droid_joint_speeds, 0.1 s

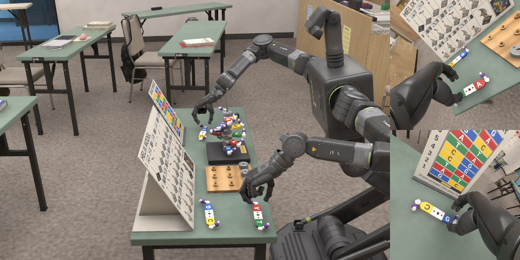R joints 117 55 -121 110 54 -58 80, 556 -273 54, 0 0 -100, 98 -18 0, 38, tips 15 20 125, 24 73 125, 7 74 126, -10 41 66, -22 39 59. L joints 115 104 -108 128 70 -56 27, 392 422 81, 0 -1 -100, -100 3 0, 37, tips 15 -21 124, 23 -73 125, 6 -74 126, -10 -40 66, -21 -39 60. Torso joints 172. Base. Camera 553 1537 821, 2 -91 -41, -100 -1 -3

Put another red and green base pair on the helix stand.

[0.01, 0.00, 0.00, 0.00, 0.01, 0.00, 0.00, 0.59, 0.000, 0.000, 0.000, 0.000, 0.000, 0.000, 0.000, 0.000, 0.000, 0.000, 0.000, 0.000, 0.000, 0.000, 0.000, -0.03, 0.05, -0.18, -0.15, -0.05, 0.21, -0.14, 0.61, 0.000, 0.000, 0.000, 0.000, 0.000, 0.000, 0.000, 0.000, 0.000, 0.000, 0.000, 0.000, 0.000, 0.000, 0.000, -0.002, 0.000, 0.000, 0.00]
